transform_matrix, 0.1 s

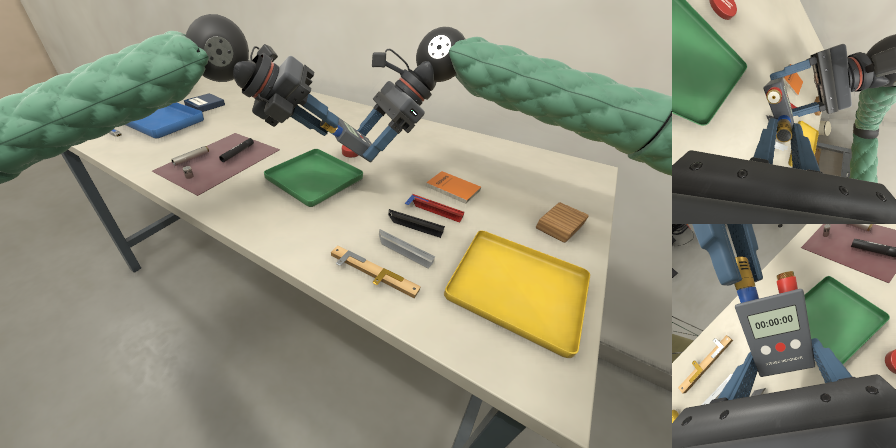R 759 -83 136, -13 64 -76, 98 20 0, 70. L 722 -7 196, 16 -76 -63, -38 -63 67, 20. Camera 148 -3 441, 76 -3 -64, -4 -100 0
right matrix: -0.154 0.979 -0.134 0.759 0.744 0.204 0.636 -0.083 0.650 -0.002 -0.760 0.136; gripper: 0.070
left matrix: 0.910 -0.383 0.156 0.722 -0.135 -0.632 -0.763 -0.007 0.391 0.673 -0.628 0.196; gripper: 0.020

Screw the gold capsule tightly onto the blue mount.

right matrix: -0.154 0.979 -0.135 0.758 0.742 0.204 0.638 -0.083 0.652 -0.002 -0.758 0.136; gripper: 0.060
left matrix: 0.630 -0.760 0.158 0.722 -0.410 -0.498 -0.764 -0.007 0.660 0.417 -0.625 0.195; gripper: 0.016
